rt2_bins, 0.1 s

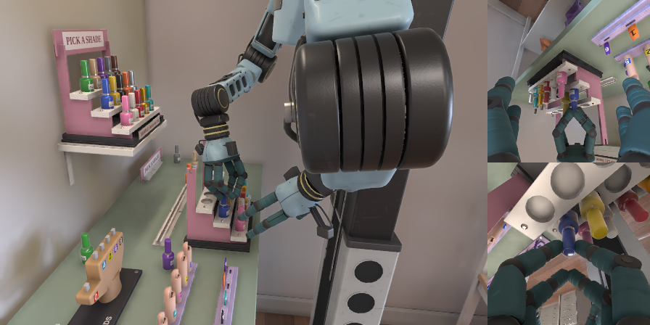R 198 -26 141, -26 22 -94, -66 -75 0, 9, tips 19 -12 131, 19 13 131, -19 5 128, -19 -6 128. L 93 77 153, 41 -49 -77, 76 65 0, 112, tips 19 66 131, 19 -66 131, -19 -66 131, -19 66 131. Base. Camera 127 686 511, 5 -93 -37, -100 -8 6

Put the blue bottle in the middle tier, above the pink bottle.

0 128 128 128 128 128 128 238 128 121 130 128 139 133 128 134 130 128 122 130 128 128 128 128 128 128 0 128 128 128 128 128 128 128 128 128 128 128 128 128 128 128
